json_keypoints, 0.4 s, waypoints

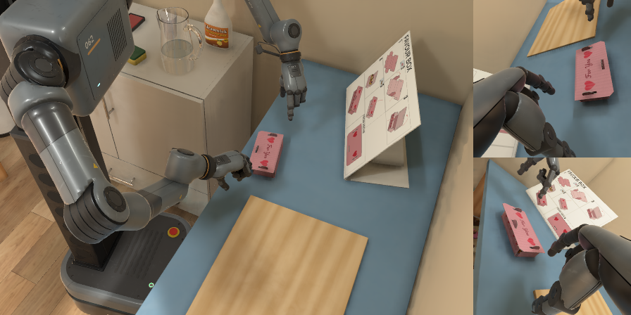R 443 3 85, 30 17 -94, 65 69 33, 47, tips 17 3 124, 27 89 125, 6 44 75, -13 40 67. L 524 301 114, 1 -1 -100, -51 86 -1, 61, tips 17 7 123, 28 -98 125, 6 -44 75, -13 -40 66. Base. Camera 658 -809 1136, -17 63 -76, 96 26 0
{"right": {"points": [407.6, -17.3, 197.4, 421.5, -20.1, 73.7, 464.6, 25.7, 95.4], "thumb": [16.7, 3.4, 123.7], "index": [27.4, 88.9, 125.3], "middle": [5.6, 44.0, 74.9], "ring": [-13.1, 40.0, 66.8]}, "left": {"points": [523.2, 301.9, 234.0, 503.6, 336.1, 113.6, 545.1, 266.2, 114.4], "thumb": [16.6, 6.6, 123.4], "index": [28.3, -98.5, 125.0], "middle": [5.6, -43.9, 74.7], "ring": [-13.1, -40.3, 66.4]}, "base": [0.0, 0.0, 0.000]}

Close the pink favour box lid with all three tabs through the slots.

{"right": {"points": [407.5, -17.2, 197.4, 421.4, -20.0, 73.7, 464.4, 25.8, 95.4], "thumb": [16.7, 3.2, 123.7], "index": [27.3, 89.1, 125.3], "middle": [5.6, 44.0, 75.0], "ring": [-13.1, 39.9, 66.1]}, "left": {"points": [538.1, 316.0, 239.0, 518.5, 350.5, 118.6, 560.0, 280.4, 119.4], "thumb": [16.7, 6.7, 123.4], "index": [28.4, -98.5, 125.0], "middle": [5.6, -43.9, 74.6], "ring": [-13.2, -40.3, 66.8]}}
